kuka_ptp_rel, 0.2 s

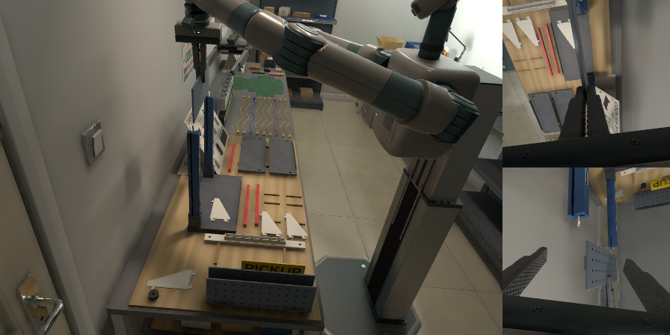R joints 93 59 -84 94 -50 46 145, 714 -222 500, 38 80 -47, -87 48 13, 126. L joints 109 3 -88 42 109 -100 -49, 746 1 534, -1 -18 -98, 100 -1 -1, 4. Torso joints 779. Base. Camera 587 1045 861, -2 -85 -53, -100 -2 7

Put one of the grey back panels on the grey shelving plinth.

R: PTP_REL {A1 0.13, A2 -0.08, A3 -0.10, A4 0.16, A5 -0.19, A6 -0.12, A7 0.27}
L: PTP_REL {A1 -0.32, A2 -2.21, A3 0.35, A4 -3.91, A5 -0.77, A6 -0.41, A7 -2.06}
L: GRIP(0.2)
